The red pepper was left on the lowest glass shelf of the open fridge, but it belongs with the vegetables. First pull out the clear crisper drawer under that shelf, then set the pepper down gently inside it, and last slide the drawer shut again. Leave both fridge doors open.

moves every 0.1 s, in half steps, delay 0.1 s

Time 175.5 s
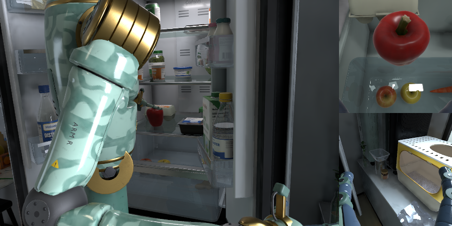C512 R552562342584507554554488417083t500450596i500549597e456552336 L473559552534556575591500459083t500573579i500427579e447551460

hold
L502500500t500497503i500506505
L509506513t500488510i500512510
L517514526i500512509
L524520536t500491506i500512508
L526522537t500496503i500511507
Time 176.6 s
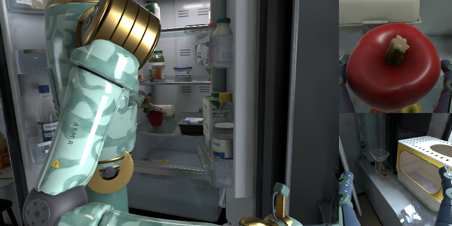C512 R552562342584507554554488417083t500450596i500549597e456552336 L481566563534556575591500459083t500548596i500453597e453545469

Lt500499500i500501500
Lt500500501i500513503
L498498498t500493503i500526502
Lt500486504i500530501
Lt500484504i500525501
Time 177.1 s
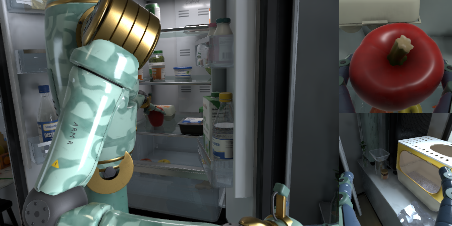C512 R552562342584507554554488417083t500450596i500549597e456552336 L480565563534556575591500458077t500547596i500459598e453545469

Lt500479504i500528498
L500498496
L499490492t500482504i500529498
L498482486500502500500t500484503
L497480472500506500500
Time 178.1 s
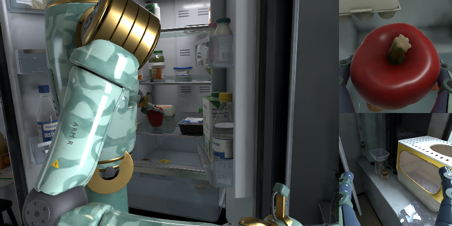C512 R552562342584507554554488417083t500450596i500549597e456552336 L481562548542556571586500449074t500543598i500459597e449551460

L501500399500524500500
L501500399500526498500e450516431
L499500401502524500500
L500500405500522500500t500485503i500531498
L500500422500520500500
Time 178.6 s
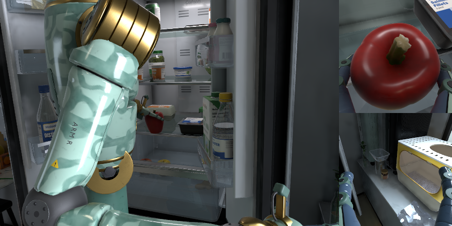C512 R552562342584507554554488417083t500450596i500549597e456552336 L481563522557556560573500431074t500543598i500459597e437557442

L500500444500514500500
L501500470500508500500
L501500490
hold
hold
hold
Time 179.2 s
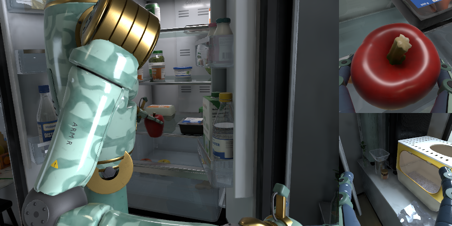C512 R552562342584507554554488417083t500450596i500549597e456552336 L481563512562556555566500425074t500544598i500459597e432557433

hold
L500498500
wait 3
L506508495500508500500
L511518491500516500500
L519528486500524500500
L524534479500530500500
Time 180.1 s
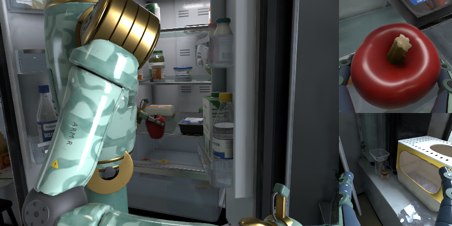C512 R552562342584507554554488417083t500450596i500549597e456552336 L483565511565556551562500421074t500544598i500459597e431556433

L528540477500536500500
L530544477500538500500
L530548477500538500500
L529552475500538500500
L530554477500540500500
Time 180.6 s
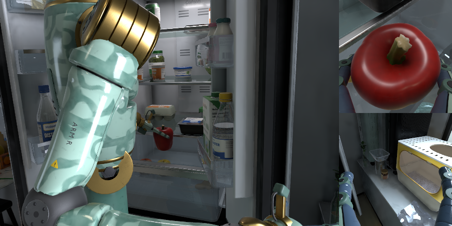C512 R552562342584507554554488417083t500450596i500549597e456552336 L490576505578556528534500406074t500544598i500459597e427555438

L530558477500540500500t500485503
L532564476500538500500
L530572477500536500500
L528578479500534500500
L524582481500530500500
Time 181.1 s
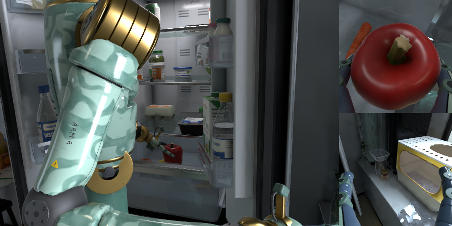C512 R552562342584507554554488417083t500450596i500549597e456552336 L499594498583556499499500400074t500544598i500459597e432554447

L517580488502520502500
L507574493500512502500
L501556494500506500500
L500538496
L498528498
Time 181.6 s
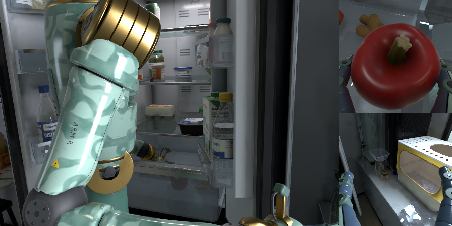C512 R552562342584507554554488417083t500450596i500549597e456552336 L503613495582556485482500402074t500544598i500459597e445553455

L498522500
L498518500
L498516498
hold
L500506496
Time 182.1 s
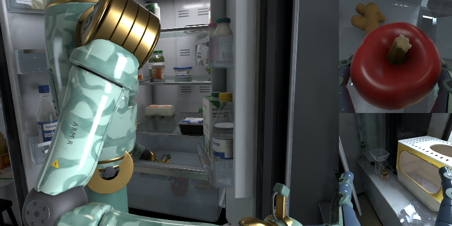C512 R552562342584507554554488417083t500450596i500549597e456552336 L503619495582555485482500402074t500544598i500459597e452551461

L500504496
hold
hold
L498500496t500490502i500524500
L498498496t500496501i500508501
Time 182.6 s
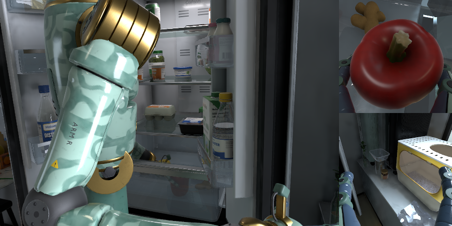C512 R552562342584507554554488417083t500450596i500549597e456552336 L503620495582556485482500402073t500544598i500459597e453550461

L498496496t500501500i500499500
L498492496t500503500i500497501
L500478496t500505499i500496501
L499460494500502502500t500516491i500483493
L497434492t500516490
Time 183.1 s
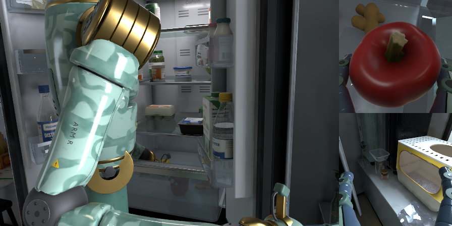C512 R552562342584507554554488417083t500450596i500549597e456552336 L503618495582556485482500402082t500548598i500455597e450552458

L497410490500502502500t500508494i500489494
L499396488500502504500t500501499
L498392484i500499499
L495396470502502504500
L489406453503504506500
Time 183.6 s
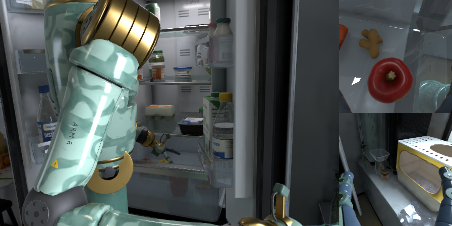C512 R552562342584507554554488417083t500450596i500549597e456552336 L502595493579559484480500402083t500561590i500440591e433554450

L480424430503506506500e450496461
L474444412503506508500
L471464401503506508500
L470480395503506508500
L470490393503508510500
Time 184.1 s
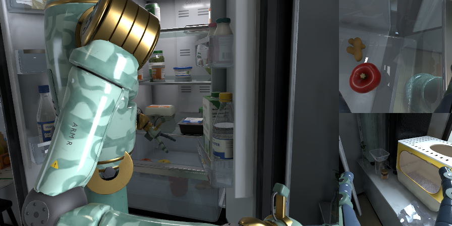C512 R552562342584507554554488417083t500450596i500549597e456552336 L497577474574565482476501403083t500560590i500440590e419552439

L468496395503508510500
L468502395503506510500
L471508397501506508500
L472518405501506508500
L475530418503506508500e482466429
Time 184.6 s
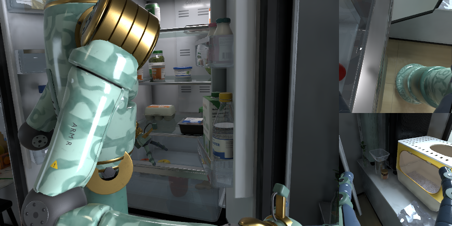C512 R552562342584507554554488417083t500450596i500549597e456552336 L489577445567571480470501405083t500560590i500440590e408545419

L484542445
L493550473500502502500
L500548496
L503542512
L509530525
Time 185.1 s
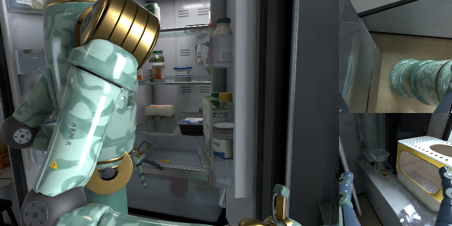C512 R552562342584507554554488417083t500450596i500549597e456552336 L485588432564574479467501405083t500560590i500440590e406541409

L514516537
L520506550502498502500
L525500562
L530500573502496502500i500493496
L532500577502496504500i500491495
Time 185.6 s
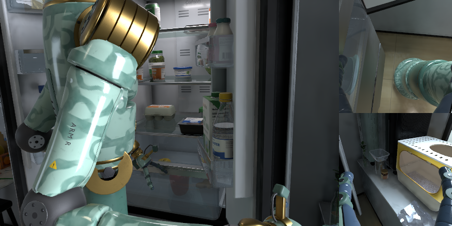C512 R551562342584507554554488417083t500450596i500549597e456552336 L489592442564574480468502405083t500560590i500448594e411547418

L532498577502496504500i500489494
L532498577i500488493
L530498575502498502500i500487492
L530498575504496502500i500487492
L530498575504496502500i500487491
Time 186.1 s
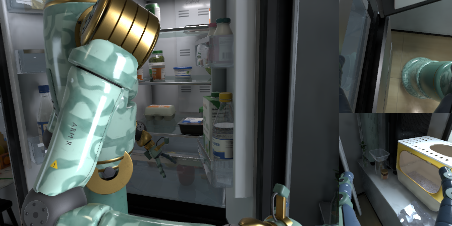C512 R552562342584507554554488417083t500450596i500549597e456552336 L497593462562576482470502405083t500560590i500445593e420553433

L530498575502496502500i500487491
L528498575502496502500i500489491
L528498573502496502500i500489491
L528500569502496502500
L525500564502496502500
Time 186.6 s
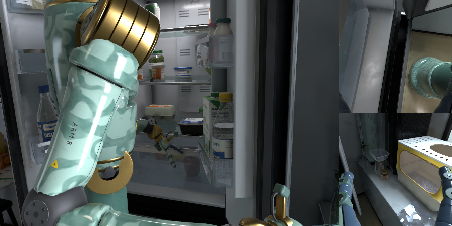C512 R552562342584507554554488417083t500450596i500549597e456552336 L505593481561578486473504404083t500560590i500441590e431554447

L518498550502498502500
L512498535i500492494
L509498523i500493495
L508498519i500492494
L508500515
